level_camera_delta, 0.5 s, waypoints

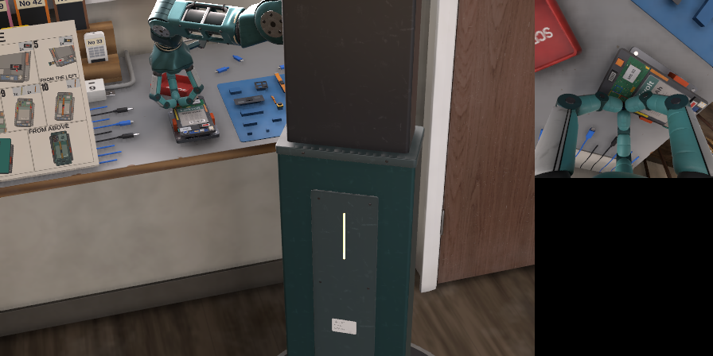R -243 946 1739, 3 100 -4, 24 -5 -97, 7, tips 0 -11 136, 10 6 137, -10 6 137. Base. Camera 979, -3 55 83, 100 5 0

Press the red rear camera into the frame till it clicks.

R501508501501500499493t500505497i492496494m508496494 B500500500
